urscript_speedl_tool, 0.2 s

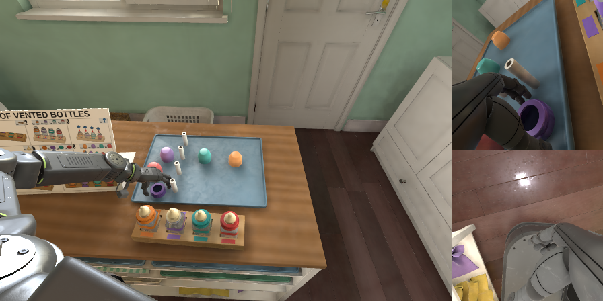R 273 965 -50, -46 56 69, 22 83 -52, 81, tips 13 -10 103, 18 89 104, 3 90 105, -11 90 102, -24 88 86. L -245 687 429, 0 100 0, -89 0 -46, 63, tips 13 -1 104, 20 -77 105, 5 -77 105, -9 -33 55, -18 -33 50. Base. Head 22 48. Camera 1470, 0 74 67, 100 0 0

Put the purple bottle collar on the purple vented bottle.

speedl(in_tool([0.000, 0.000, 0.000, 0.00, 0.00, 0.00]), a=5) # right
rq_move(0) # right
set_thumb([0.000, 0.000, 0.000]) # right
set_index([0.000, 0.000, 0.000]) # right
set_middle([0.000, 0.000, 0.000]) # right
set_ring([0.000, 0.000, 0.000]) # right
set_little([0.000, 0.000, 0.000]) # right
speedl(in_tool([0.000, 0.000, 0.000, 0.00, 0.00, 0.00]), a=5) # left
rq_move(55) # left
set_thumb([0.000, 0.000, 0.000]) # left
set_index([0.000, 0.000, 0.000]) # left
set_middle([0.000, 0.000, 0.000]) # left
set_ring([0.000, 0.000, 0.000]) # left
set_little([0.000, 0.000, 0.000]) # left
set_base([0.000, 0.000, 0.00])
set_head([0.00, 0.00])
